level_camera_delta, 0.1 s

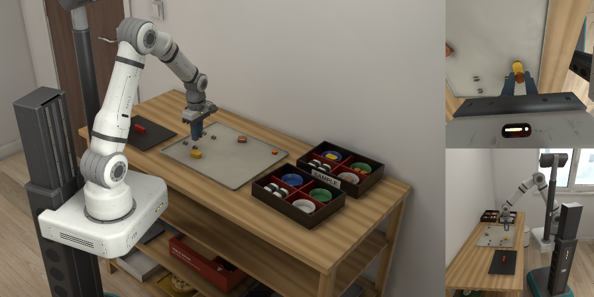R -97 966 1694, 0 100 0, -60 0 -80, 20. Base. Camera 1073, 0 52 86, 100 0 0

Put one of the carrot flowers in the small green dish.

R559499463500502500499 B500500500
